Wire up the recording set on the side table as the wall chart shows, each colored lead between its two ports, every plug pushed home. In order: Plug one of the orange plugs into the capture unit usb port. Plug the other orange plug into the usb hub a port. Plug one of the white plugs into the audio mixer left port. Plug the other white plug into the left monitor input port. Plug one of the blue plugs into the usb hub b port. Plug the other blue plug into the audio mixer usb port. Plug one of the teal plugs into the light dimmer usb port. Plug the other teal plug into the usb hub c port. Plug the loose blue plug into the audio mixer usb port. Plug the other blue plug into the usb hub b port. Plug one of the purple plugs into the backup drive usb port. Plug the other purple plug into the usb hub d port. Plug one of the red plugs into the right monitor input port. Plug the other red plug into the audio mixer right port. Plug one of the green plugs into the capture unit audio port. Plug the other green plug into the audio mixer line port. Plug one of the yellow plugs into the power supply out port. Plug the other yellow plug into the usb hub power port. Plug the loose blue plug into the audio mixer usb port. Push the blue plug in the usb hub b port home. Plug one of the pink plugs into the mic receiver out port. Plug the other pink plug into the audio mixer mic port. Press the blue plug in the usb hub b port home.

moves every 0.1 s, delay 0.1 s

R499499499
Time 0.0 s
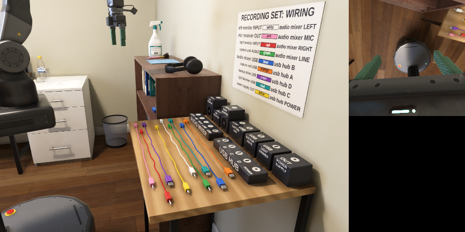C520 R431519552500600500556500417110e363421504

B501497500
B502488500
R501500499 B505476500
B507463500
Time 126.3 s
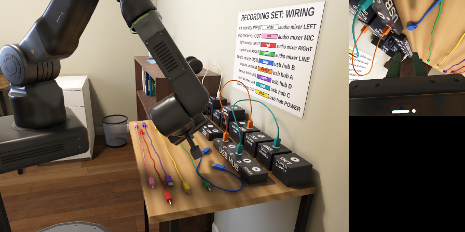C520 R517578428534551579418557498024e471458399

R518509516518524525500
R516511512517521522500
R510513507515517519500
R504511503511512514500
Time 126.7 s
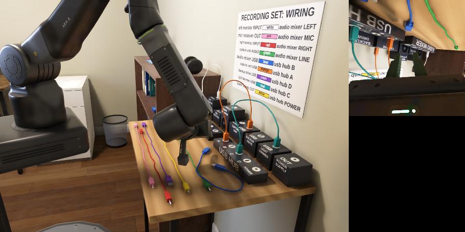C520 R524582435543545578410519539024e477464400

R501508501507508509500
R499504501504504504500
hold
R499499500
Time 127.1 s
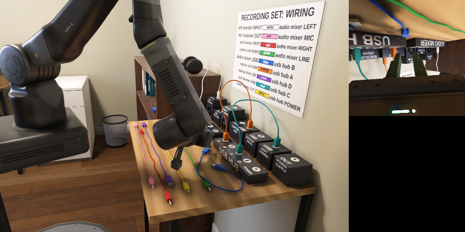C520 R526586435547543578414500551024e479469399

hold
hold
R499503501
R500508502
R501515504
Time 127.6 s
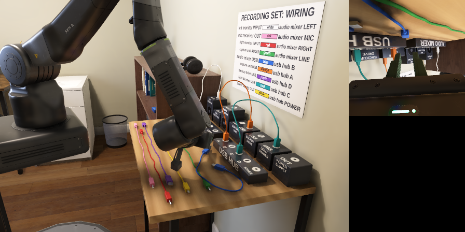C520 R526587436547542578414500552024e480469399

R502521505
R502521505
R501516504
R500508502
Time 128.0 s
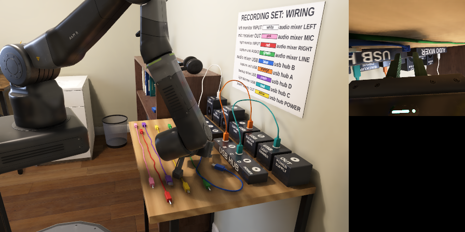C520 R527595438547542578414500551024e484476399

R500502501
hold
R499499500500500500476
hold
hold
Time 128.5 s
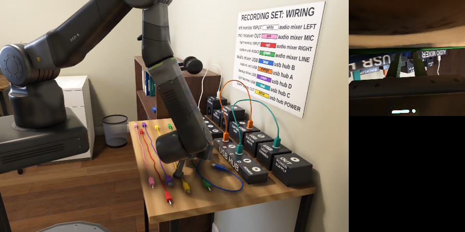C520 R527597438547542578414500552024e485479399

hold
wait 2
R498494503
R497488507499499500500
R495485510498496501500
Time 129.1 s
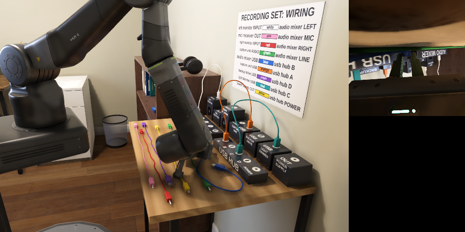C520 R527596438547542578414500552015e485478399

R492487513496491501500
R489491515495485501500
R487495517495480502500
R486497517496477502500
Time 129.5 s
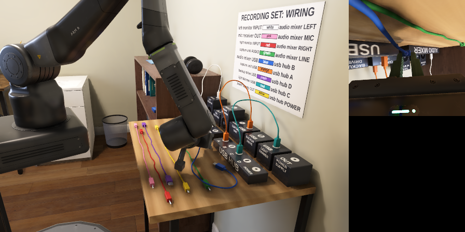C520 R524591443536547581408501540015e483471405

R485497519497475501500
R483497525499475501500
R482496533499476501500
R480496544498479500500
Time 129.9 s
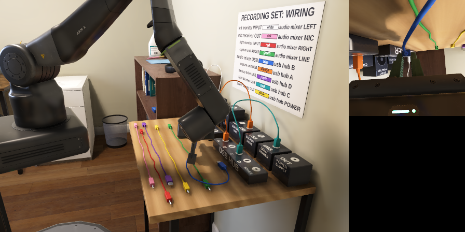C520 R518590452505551586400500506015e485471414

R480495553496483499500
R481495557494488499500
R483494555493491498500
R486493550491494497500
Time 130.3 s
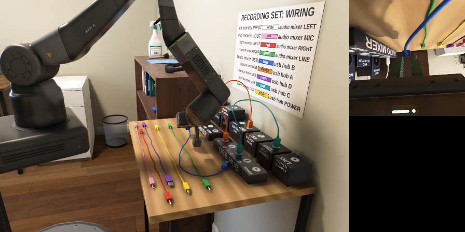C520 R510588473484556581402500480015e485468433

R489492546489496497500
R491490542487498497500
R492490539487500497500
R493490536487500496500
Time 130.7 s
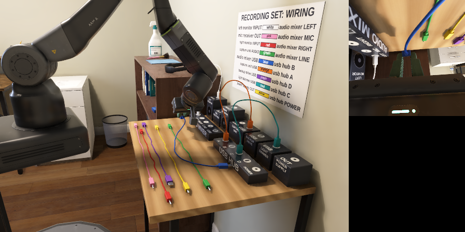C520 R506585493480568570404500473015e477460452

R494492533488500496500
R495493525490500497500
R497495516494500498500
R498497507497500499500
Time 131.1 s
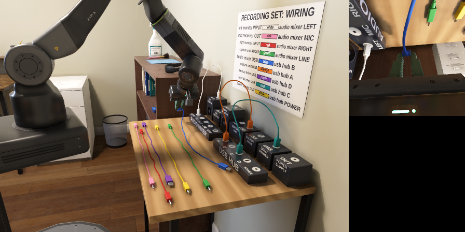C520 R504582507484580557404500473015e467453465

R499499502
hold
hold
hold
